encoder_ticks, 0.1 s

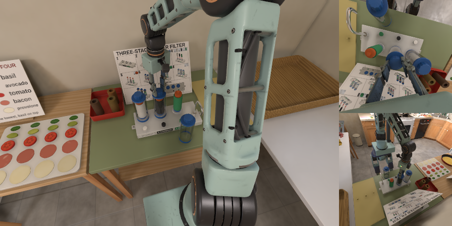R joints 18 28 27 100 -15 56 167, 521 22 216, 0 0 -100, -46 89 0, 36. Torso joints 385. Base. Head -15 52. Camera -7 115 715, 60 -16 -78, -26 -96 0
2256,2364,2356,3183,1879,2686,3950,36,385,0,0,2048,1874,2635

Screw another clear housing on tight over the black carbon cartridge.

2255,2364,2355,3185,1879,2685,3956,53,385,0,0,2048,1875,2634
